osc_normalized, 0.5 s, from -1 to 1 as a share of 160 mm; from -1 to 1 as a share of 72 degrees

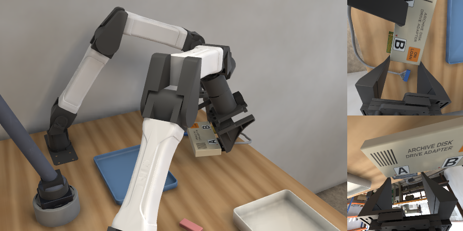R 449 -9 873, 39 -13 -91, 32 95 0, 75. L 442 121 873, -10 -32 -94, -95 32 -1, 69. Camera -42 -716 1379, 39 81 -45, 90 -44 -2

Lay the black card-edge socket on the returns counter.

[-0.004, 0.000, -0.006, -0.003, -0.002, -0.002, -0.27, 0.000, 0.000, 0.000, 0.000, 0.000, 0.000, -0.58]
